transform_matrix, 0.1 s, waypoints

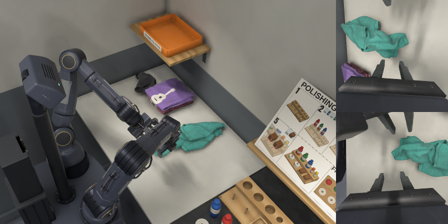R 415 -110 114, 5 20 -98, 98 20 9, 46. L 427 31 82, 48 -9 -87, -88 -6 -48, 40. Base. Camera -161 -943 1404, 40 57 -72, 83 -55 3
right matrix: -0.213 0.976 0.051 0.415 0.959 0.199 0.203 -0.110 0.188 0.092 -0.978 0.114; gripper: 0.046
left matrix: 0.008 -0.877 0.481 0.427 -0.994 -0.059 -0.090 0.031 0.108 -0.477 -0.872 0.082; gripper: 0.040
base: 0.000 0.000 0.000

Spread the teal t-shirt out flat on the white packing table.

right matrix: -0.261 0.964 0.055 0.415 0.947 0.245 0.205 -0.112 0.185 0.106 -0.977 0.112
left matrix: -0.002 -0.821 0.571 0.428 -0.996 -0.048 -0.073 0.025 0.088 -0.569 -0.818 0.062
base: 0.000 -0.001 0.000
